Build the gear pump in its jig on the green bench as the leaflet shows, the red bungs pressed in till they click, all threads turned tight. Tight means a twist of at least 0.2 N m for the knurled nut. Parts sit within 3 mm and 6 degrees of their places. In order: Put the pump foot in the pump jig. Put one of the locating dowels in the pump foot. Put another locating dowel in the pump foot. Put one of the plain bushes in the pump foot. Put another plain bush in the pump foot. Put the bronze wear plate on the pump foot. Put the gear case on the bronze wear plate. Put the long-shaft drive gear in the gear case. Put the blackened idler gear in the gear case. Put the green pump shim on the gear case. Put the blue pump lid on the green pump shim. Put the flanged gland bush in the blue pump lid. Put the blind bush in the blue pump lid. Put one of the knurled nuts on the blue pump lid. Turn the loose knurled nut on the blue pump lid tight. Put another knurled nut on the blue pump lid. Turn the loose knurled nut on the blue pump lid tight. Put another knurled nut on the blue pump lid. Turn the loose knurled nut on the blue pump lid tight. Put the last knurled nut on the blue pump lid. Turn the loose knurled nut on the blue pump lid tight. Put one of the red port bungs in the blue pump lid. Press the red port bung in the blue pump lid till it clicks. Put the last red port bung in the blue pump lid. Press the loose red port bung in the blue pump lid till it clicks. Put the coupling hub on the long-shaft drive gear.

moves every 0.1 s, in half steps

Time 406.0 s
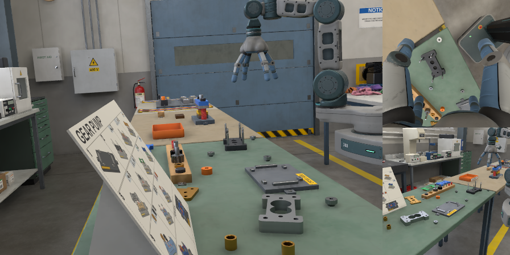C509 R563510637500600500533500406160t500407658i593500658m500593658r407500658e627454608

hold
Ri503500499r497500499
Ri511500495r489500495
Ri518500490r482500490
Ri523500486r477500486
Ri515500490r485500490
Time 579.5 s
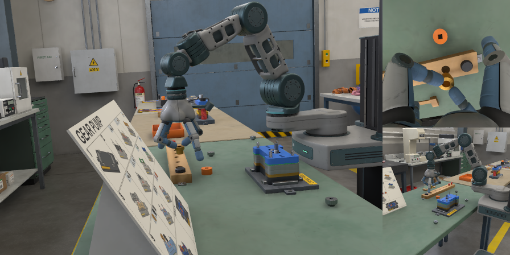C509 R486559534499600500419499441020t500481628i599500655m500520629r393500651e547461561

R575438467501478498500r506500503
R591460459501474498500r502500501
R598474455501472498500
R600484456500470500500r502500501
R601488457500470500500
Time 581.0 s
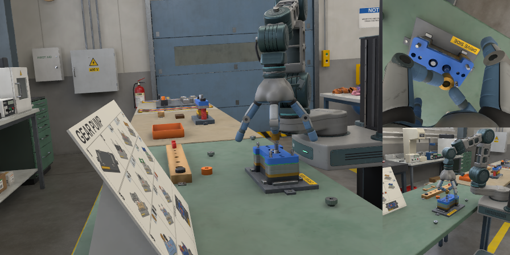C509 R553547505500600499474499403020t500481628i597500656m500520629r401500655e582454566

hold
hold
hold
hold
R500502500
R501504503
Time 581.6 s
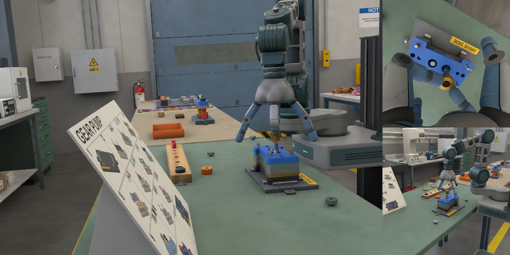C509 R553547505500600499474499403020t500481628i597500656m500520629r401500655e582454566

R501508503
R500510500
R500512500
R500510500
R502510501
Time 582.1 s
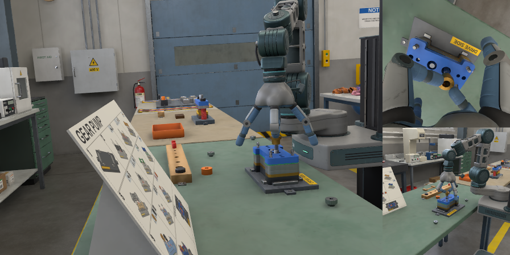C509 R553550505500600499474499403020t500481628i597500656m500520628r401500655e581454565

R500510500
R500512500
R499512502
R499510502
R500510500
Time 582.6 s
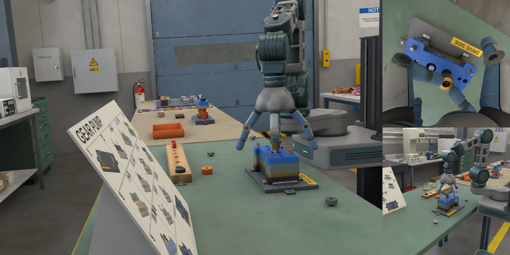C509 R553553505500600499474499403020t500481628i597500656m500520629r401500655e580454563

R500510500t500505496m500490490r501500500
R500510500
R500510500
R500510500
R502510501
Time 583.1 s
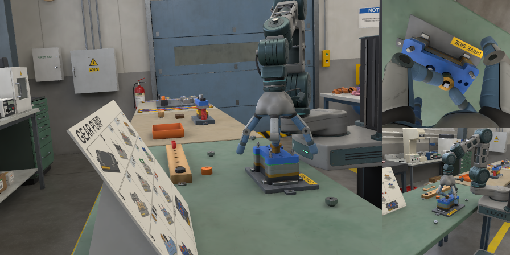C509 R553556505500600499474499403020t500480628i597500656m500520628r402500656e580454562

R502510501
R500510500m500491492r501500500
R500512500
R499512502
R499510502
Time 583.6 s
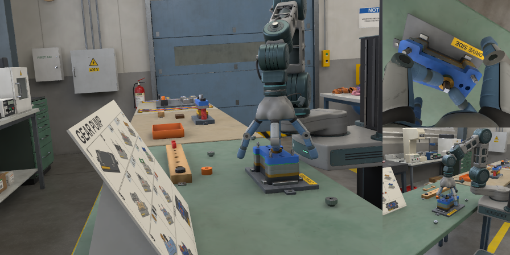C509 R553559505500600499474499403020t500480628i597500656m500520627r403500656e579454560

R499508502
hold
R500500500
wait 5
Rt500505497m500492494
Rt500502499m500497498
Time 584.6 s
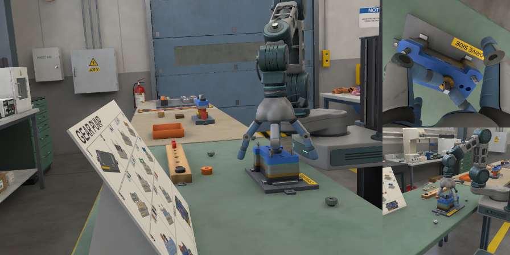C509 R553559505500600499474499403020t500481628i597500656m500520628r403500656e579454560

Rt500499500m500501500
Rt500497500m500503500
Rt500494500m500505500
Rt500493500i512500494m500506500r488500494
Ri518500489r482500490
Rt500498500i518500489
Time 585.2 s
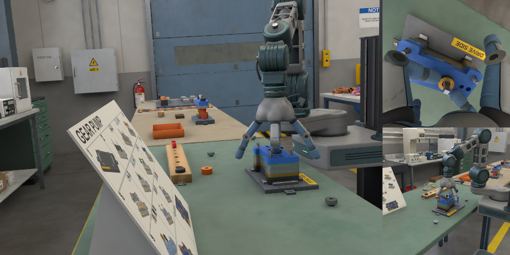C509 R553559505500600499474499403033t500474628i606500651m500526628r394500651e579454560

R500496500t500498500i514500490m500503500r484500488
R495478501i510500492r489500491
R482458503500502500500i508500494r491500493
R452452507500508500500r496500497
R422458510500512500500r497500498
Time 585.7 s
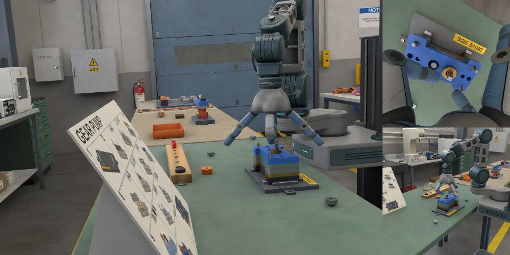C509 R549552505500600499472498404038t500472628i623500639m500529628r377500639e579454563

R402474512501514498500i501500499
R396492516501516498500
R393504516502516501500
R393510516501516503500
R394512519501516503500
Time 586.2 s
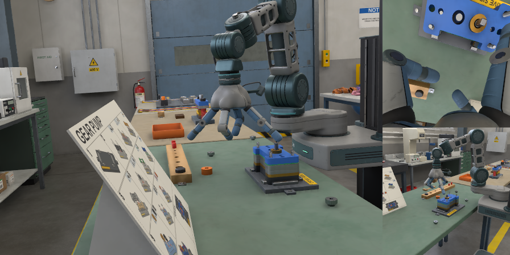C509 R521550509501600500459500409038t500472628i624500638m500529628r376500638e567456557

R396514523499516502500
R397514525499514502500
R398518531501514503500
R404528537502516501500
R414538540502514501500
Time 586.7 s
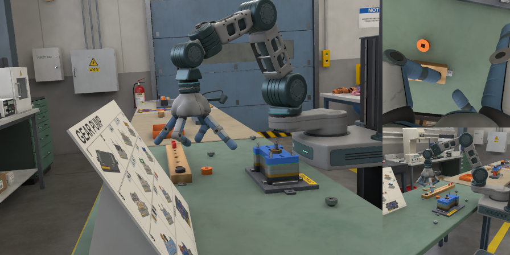C509 R494555517501600500447501415038t500472628i624500638m500529628r376500638e549462553

R441540530499510502500
R472538516
R493524505501502503500
hold
hold
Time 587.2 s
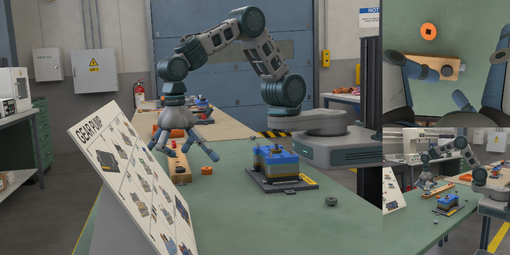C509 R486562521500600501442501418038t500472628i624500638m500529628r376500638e542466553

hold
R501520498
R501542498
R501550498
R501546498
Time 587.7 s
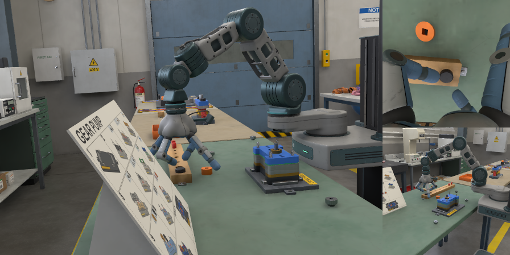C509 R486569521500600501442501418038t500472628i624500638m500529628r376500638e540468552

R502532501
R500514500
R500504500
R500500500
hold
Rt500505500m500495500
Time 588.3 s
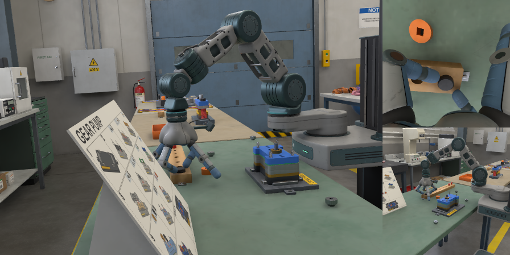C509 R486573521500600501442501418038t500472628i624500638m500529628r376500638e539469551

hold
Rt500505500m500495500
Rt500505500m500495500
Rt500505500m500495500
Rt500505500m500495500
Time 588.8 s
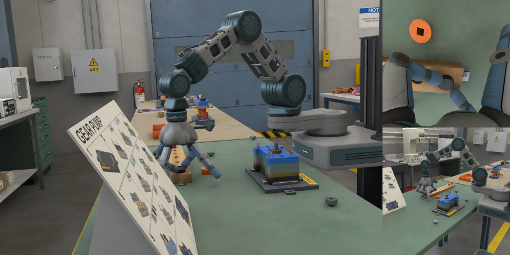C509 R486573521500600501442500418023t500480628i624500638m500522628r376500638e539469551

Rt500501500m500497500
Rt500501498i499500501m500497497r501500501
Ri497500503r503500503
R500498500t500503498i496500504m500496497r504500504
R500494500i496500504r505500504
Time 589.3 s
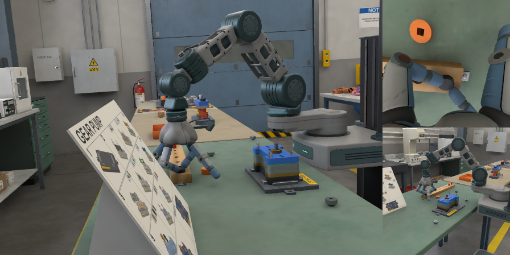C509 R486573521500600501442501418020t500481627i621500641m500520627r379500641e539469551

R500492500t500504498i496500504r505500504
R500492500i496500503m500495496r505500504
R500494500t500504497i496500503m500494495r507500505
R500496500i496500503m500493495r507500505
R500496500i493500505m500493494r507500505
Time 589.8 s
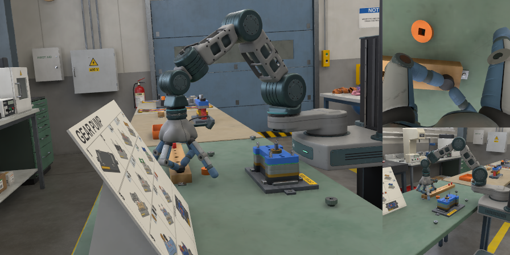C509 R486572521500600501442500418020t500481628i615500646m500520628r388500647e539469551

Rt500505496i493500505m500492493r507500505
Ri493500505r507500505
Ri494500504m500491493r506500503
R500496500
R500474500
